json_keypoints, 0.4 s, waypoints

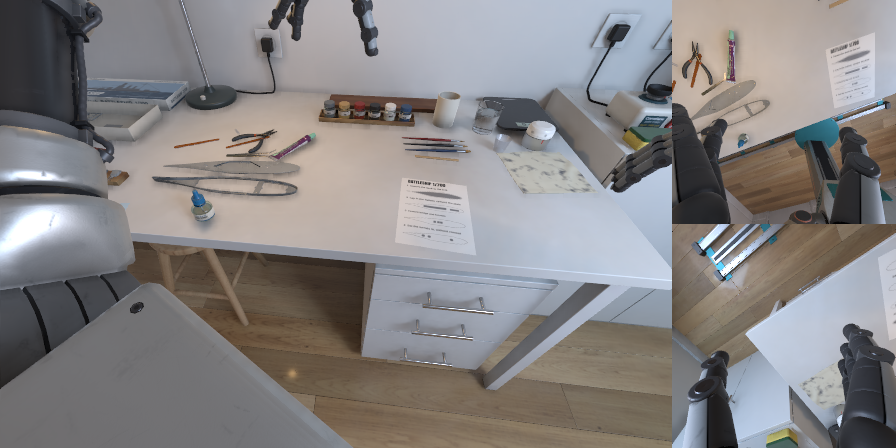R 649 -169 169, 0 0 -100, 0 100 0, 126, tips 0 -75 145, 23 74 147, 0 74 147, -23 74 147. L 560 368 299, 0 0 -100, 0 -100 0, 126, tips 0 76 145, 23 -102 129, 0 -74 147, -23 -102 129. Camera 116 47 426, 57 40 -71, 57 -82 0
{"right": {"points": [648.5, -169.1, 288.6, 648.5, -242.2, 168.7, 648.5, -96.1, 168.6], "thumb": [0.0, -75.3, 145.1], "index": [23.0, 73.6, 146.7], "middle": [0.0, 73.6, 146.7], "ring": [-23.0, 73.6, 146.7]}, "left": {"points": [560.3, 368.4, 418.5, 560.3, 295.3, 298.6, 560.2, 441.4, 298.5], "thumb": [0.0, 75.5, 145.0], "index": [23.0, -102.4, 129.4], "middle": [0.0, -74.0, 146.6], "ring": [-23.0, -102.4, 129.4]}}

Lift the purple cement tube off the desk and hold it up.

{"right": {"points": [648.5, -169.3, 288.6, 648.5, -242.3, 168.7, 648.5, -96.2, 168.6]}, "left": {"points": [580.3, 398.6, 399.6, 580.4, 334.6, 279.6, 580.3, 462.5, 279.6], "thumb": [0.0, 62.7, 145.2], "index": [23.0, -102.2, 128.7], "middle": [0.0, -60.8, 146.8], "ring": [-23.0, -102.2, 128.7]}}
